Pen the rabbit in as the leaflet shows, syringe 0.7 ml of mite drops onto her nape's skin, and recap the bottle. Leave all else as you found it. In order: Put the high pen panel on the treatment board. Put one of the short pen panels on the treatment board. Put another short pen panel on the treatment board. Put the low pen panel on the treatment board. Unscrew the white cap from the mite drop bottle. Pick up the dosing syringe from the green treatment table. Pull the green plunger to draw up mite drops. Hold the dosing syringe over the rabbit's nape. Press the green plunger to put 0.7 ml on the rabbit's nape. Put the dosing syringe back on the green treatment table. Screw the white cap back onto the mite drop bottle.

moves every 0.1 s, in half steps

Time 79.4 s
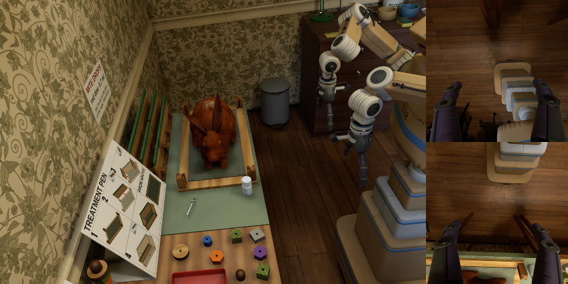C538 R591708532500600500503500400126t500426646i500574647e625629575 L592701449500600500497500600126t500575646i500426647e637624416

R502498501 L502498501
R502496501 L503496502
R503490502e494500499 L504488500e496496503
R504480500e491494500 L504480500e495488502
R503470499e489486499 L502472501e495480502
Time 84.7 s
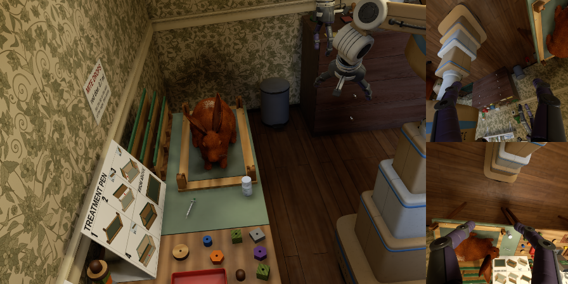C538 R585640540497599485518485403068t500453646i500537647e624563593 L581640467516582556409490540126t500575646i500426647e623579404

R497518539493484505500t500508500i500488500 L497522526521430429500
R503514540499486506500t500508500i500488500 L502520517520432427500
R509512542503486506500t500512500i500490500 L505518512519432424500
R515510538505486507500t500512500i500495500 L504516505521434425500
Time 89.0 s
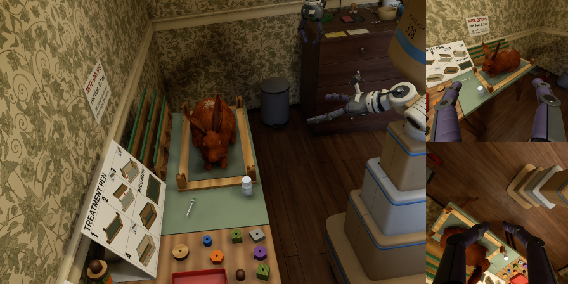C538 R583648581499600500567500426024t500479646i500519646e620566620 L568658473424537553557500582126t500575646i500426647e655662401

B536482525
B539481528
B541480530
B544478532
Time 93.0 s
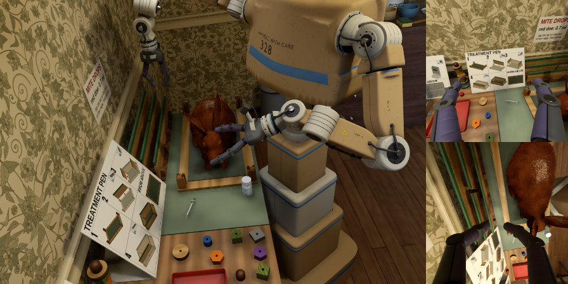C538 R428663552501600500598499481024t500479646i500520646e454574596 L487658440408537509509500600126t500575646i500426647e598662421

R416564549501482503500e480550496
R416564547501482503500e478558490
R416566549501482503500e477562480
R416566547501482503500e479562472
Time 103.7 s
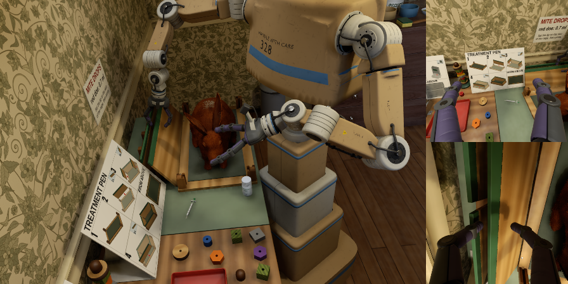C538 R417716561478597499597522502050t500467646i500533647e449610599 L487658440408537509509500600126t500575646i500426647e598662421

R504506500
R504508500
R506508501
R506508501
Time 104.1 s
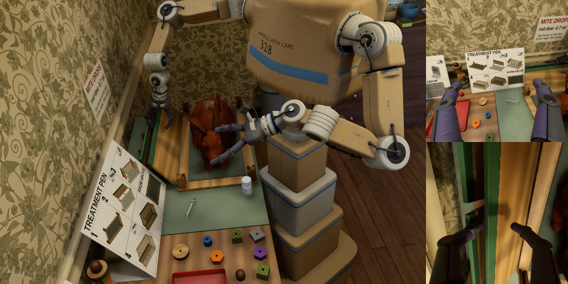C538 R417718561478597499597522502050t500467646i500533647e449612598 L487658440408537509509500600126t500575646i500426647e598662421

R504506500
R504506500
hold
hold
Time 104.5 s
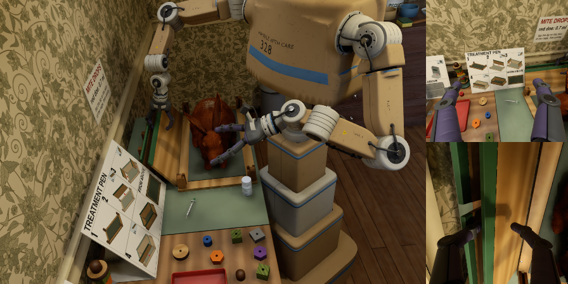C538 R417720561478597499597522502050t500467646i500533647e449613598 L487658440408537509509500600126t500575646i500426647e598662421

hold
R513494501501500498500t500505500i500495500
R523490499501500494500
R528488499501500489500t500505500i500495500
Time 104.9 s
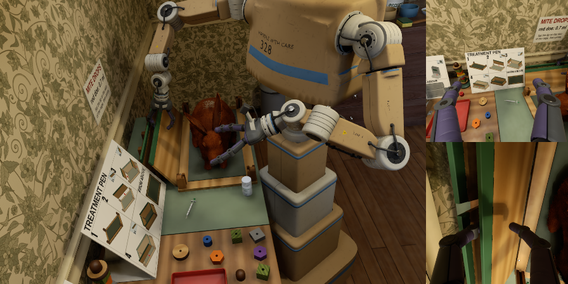C538 R420719561480598500598520502043t500470646i500529647e449612598 L487658440408537509509500600126t500575646i500426647e598662421

R530488500500500488500t500499500i500495500
R530490500500500488500i500495500
R529490502501500489500i500495500
R530492500501500489500i500495500
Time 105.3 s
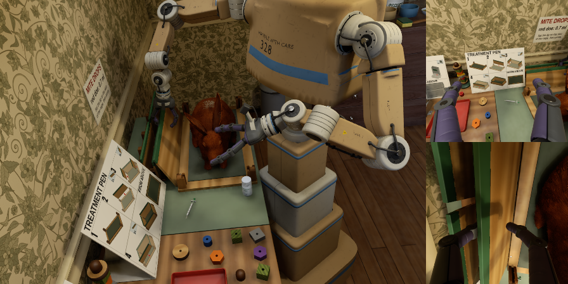C538 R426718561488599500599512503039t500468646i500524647e449611599 L487658440408537509509500600126t500575646i500426647e598662421

R530492500500500488500i500495500
R530492500500500488500i500495500
R530492500501500489500i500495500
R530494500501500489500i500495500
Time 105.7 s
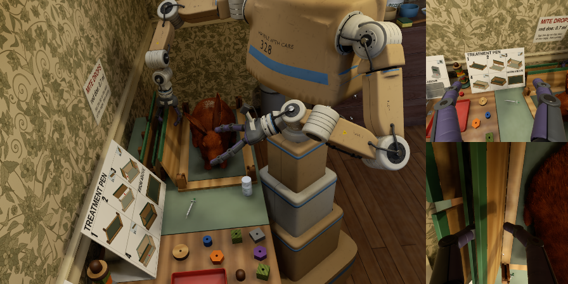C538 R431717561496600500600504502034t500468646i500518647e449611599 L487658440408537509509500600126t500575646i500426647e598662421

R528494499499500490500i500495500
R518494501499500493500i500495500
Ri500495500
Ri500495500
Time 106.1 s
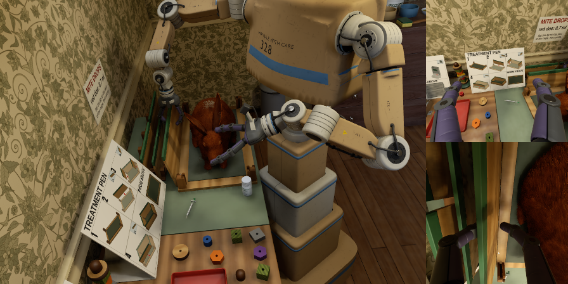C538 R434716561500600500600500502028t500468646i500512647e449611600 L487658440408537509509500600126t500575646i500426647e598662421

R503498499i500495500
Ri500494500
Ri500494500
Rt500503500i500496498
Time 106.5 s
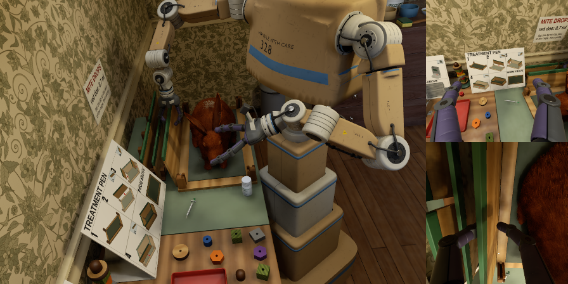C538 R434717561500600500600500502022t500468646i500506647e449611599 L487658440408537509509500600126t500575646i500426647e598662421

Rt500514497i500484491
Rt500525492i500471480
Rt500530487i500466472
Rt500527488i500469476
hold
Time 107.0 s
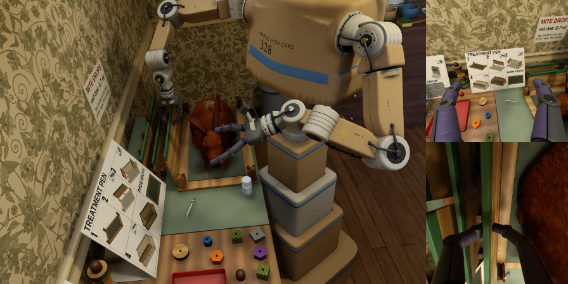C538 R434717561500600500600500502002t500478644i500497641e449611599 L487658440408537509509500600126t500575646i500426647e598662421

hold
R506476501501500507500i500469476e501484507
R507458499499500513500e504476518
R508442498499500518500e505470524
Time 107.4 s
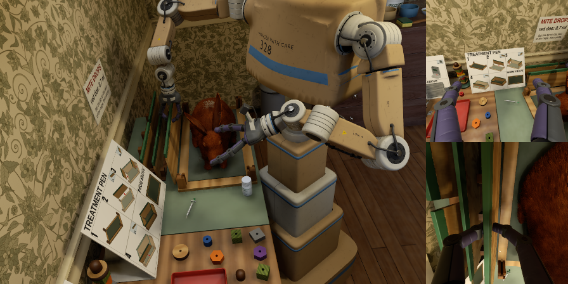C538 R434712561494600500600506502002t500478644i500497642e450608601 L487658440408537509509500600126t500575646i500426647e598662421

R510434499500500516500
R510422499
R508416498500500504500
R518426496
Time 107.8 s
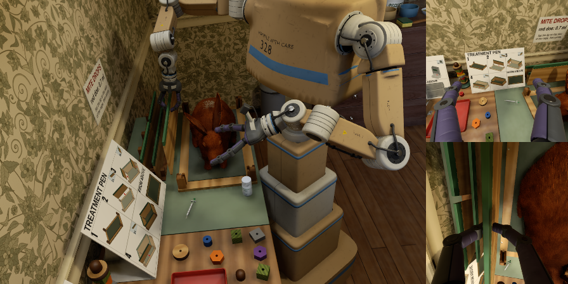C538 R436697561488599500599512502002t500478644i500497642e452602607 L487658440408537509509500600126t500575646i500426647e598662421

R531444497
R546468496
R551490499
R537500500
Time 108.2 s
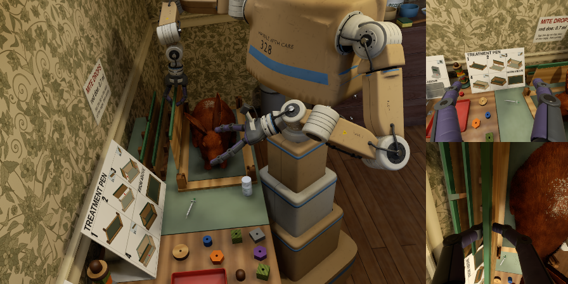C538 R444693561488599500599512502002t500478644i500497642e452600608 L487658440408537509509500600126t500575646i500426647e598662421

hold
hold
hold
hold
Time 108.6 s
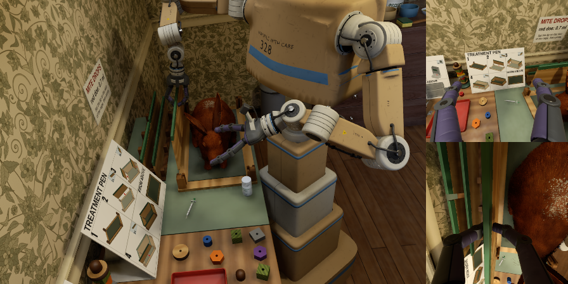C538 R445693561488599500599512502002t500478644i500497642e452600608 L487658440408537509509500600126t500575646i500426647e598662421

hold
hold
R504498497
R504502497500498500500
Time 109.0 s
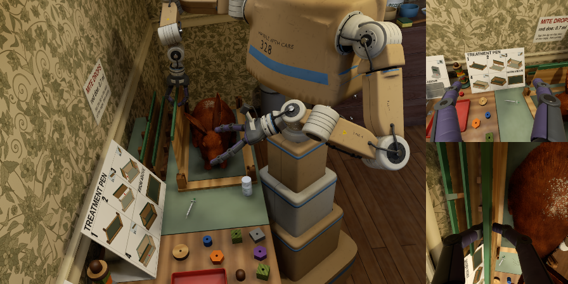C538 R445694561488599500599512502002t500478644i500497642e452600608 L487658440408537509509500600126t500575646i500426647e598662421

R504504497
R504506497
R504506497
R503506499
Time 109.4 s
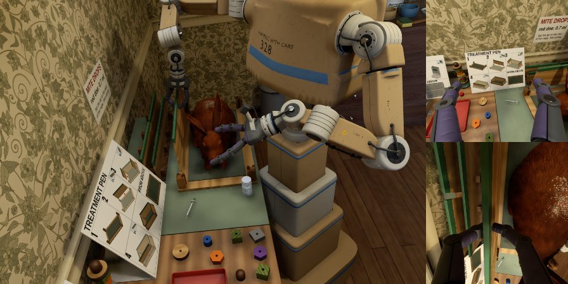C538 R445696560489599500599511503002t500478644i500497642e452601607 L487658440408537509509500600126t500575646i500426647e598662421

R503506499
R503506499i500468474
R503506499
R503504499
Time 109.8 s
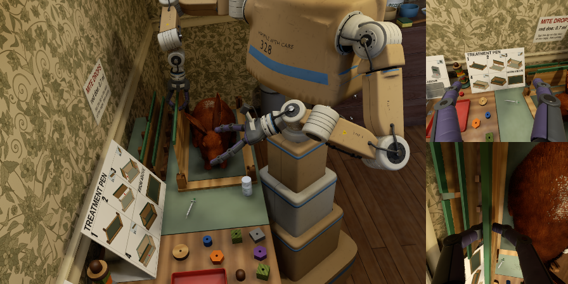C538 R445698560489599500599511503002t500478644i500497642e452602606 L487658440408537509509500600126t500575646i500426647e598662421

R504506500
R504506500
R503506499
R503504499e498498492
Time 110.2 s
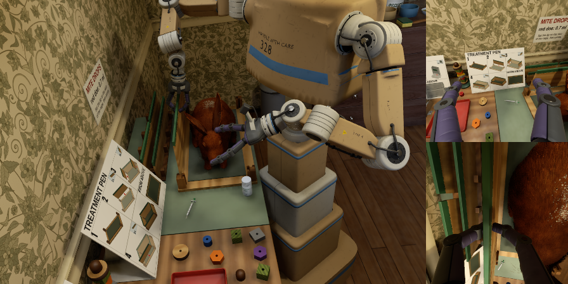C538 R445701561489599500599511503002t500478644i500497642e451603606 L487658440408537509509500600126t500575646i500426647e598662421

R504506497
R502506497
R503506495498500499500
R503490495
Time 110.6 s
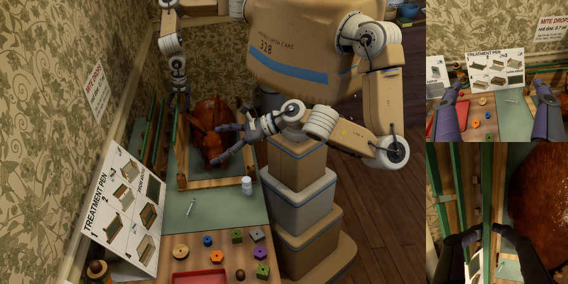C538 R445703562489599500599511503002t500478644i500497642e451604606 L487658440408537509509500600126t500575646i500426647e598662421

hold
hold
hold
hold
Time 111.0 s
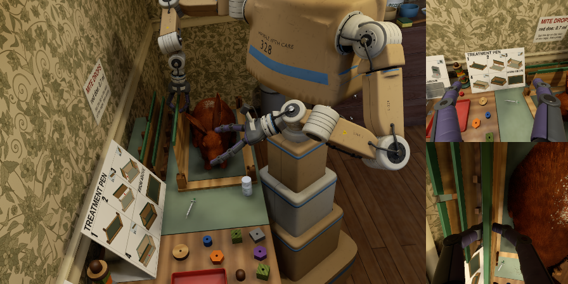C538 R445702561489599500599511503002t500478644i500497642e451603606 L487658440408537509509500600126t500575646i500426647e598662421

hold
R503494495
hold
R504494497
R503496499
R503500499
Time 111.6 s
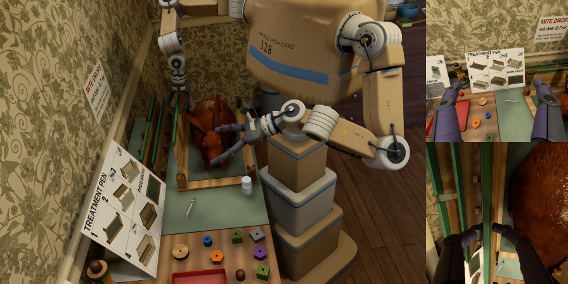C538 R445702561489599500599511503002t500478644i500497642e451603606 L487658440408537509509500600126t500575646i500426647e598662421

R503504499
R504506497
R503506495
R504506493
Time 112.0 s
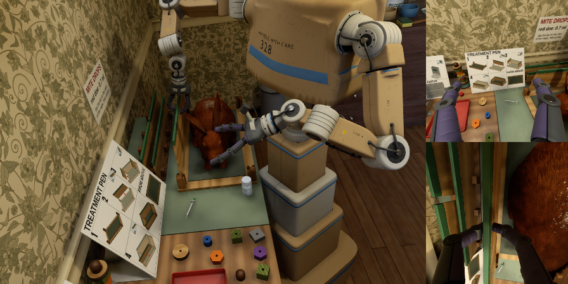C538 R445704562489599500599511503002t500478644i500496642e451604606 L487658440408537509509500600126t500575646i500426647e598662421

R503506490
R504506489
R504490497500500500500
hold
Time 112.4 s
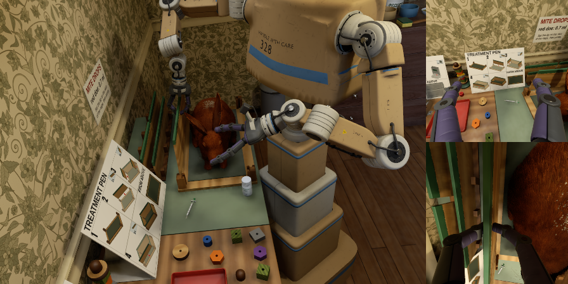C538 R445704562489599500599511502002t500478644i500497642e451605606 L487658440408537509509500600126t500575646i500426647e598662421

R502490497
hold
hold
hold
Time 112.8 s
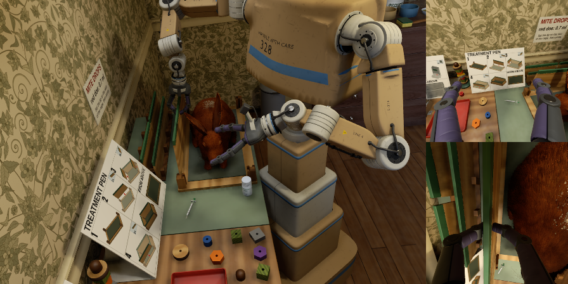C538 R445704562489599500599511502002t500478644i500497642e452605606 L487658440408537509509500600126t500575646i500426647e598662421

hold
R503494499
R503496502
R503498502
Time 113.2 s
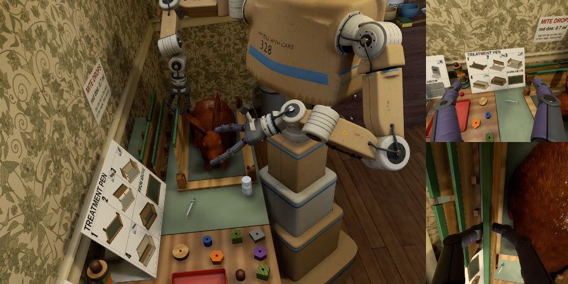C538 R445705562489599500599511502002t500478644i500497642e452605607 L487658440408537509509500600126t500575646i500426647e598662421

R503502502
R503504499
R503506499
R504506497
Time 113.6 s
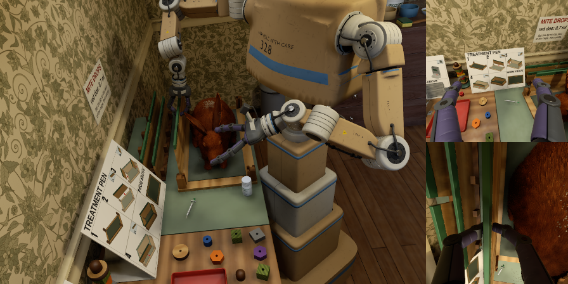C538 R445707562489599500599511503002t500478644i500497642e451606606 L487658440408537509509500600126t500575646i500426647e598662421

R504506497
R504506497
R504506497
R504506497
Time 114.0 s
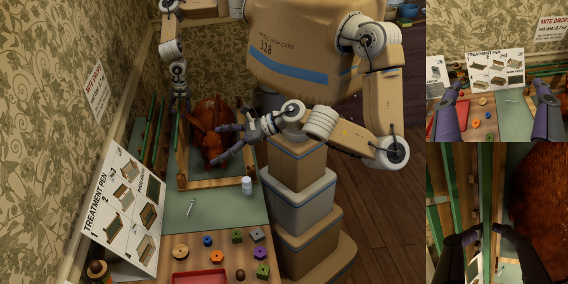C538 R445709562489599500599511502002t500478644i500497642e451607605 L487658440408537509509500600126t500575646i500426647e598662421

R504506497
R504506497
R504506497
R504504497
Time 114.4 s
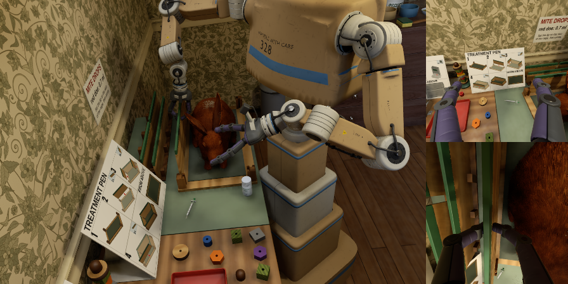C538 R445712561489599500599511503002t500478644i500497642e451609604 L487658440408537509509500600126t500575646i500426647e598662421

R504504497
R502506497
R502506497
R504506497
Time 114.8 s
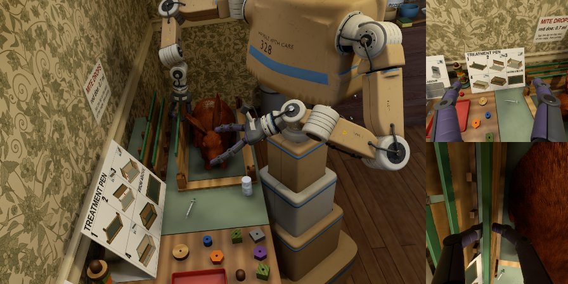C538 R445713561489599500599511502002t500478644i500496642e450610603 L487658440408537509509500600126t500575646i500426647e598662421

R504506497
R503494499
R502494501
hold
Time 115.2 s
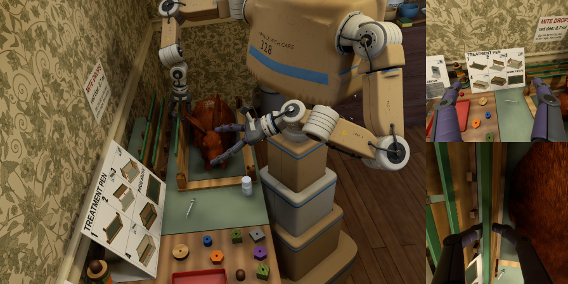C538 R444713561489599500599511502002t500478644i500496642e450610603 L487658440408537509509500600126t500575646i500426647e598662421

hold
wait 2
R503498502t500517494i500479486
Rt500503499i500496498
Rt500498500i500501500
